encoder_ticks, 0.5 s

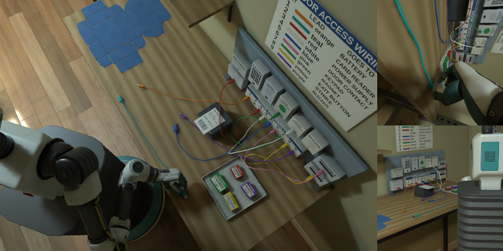R joints -52 23 130 -44 -89 43, 87 -449 32, -46 -61 -64, 80 -60 0, 13, tips 15 27 124, 15 66 125, 6 43 75, -10 40 66, -21 39 60. Torso joints 387. Base. Camera -46 -584 1216, 33 15 -93, 31 -95 -5
1458,2313,3532,1545,1031,2533,13,15,27,124,15,66,125,6,43,75,-10,40,66,-21,39,60,387,0,0,2048

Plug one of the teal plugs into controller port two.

1465,2295,3489,1530,1073,2552,13,15,27,124,15,67,125,6,43,74,-10,40,66,-21,39,60,387,0,0,2048
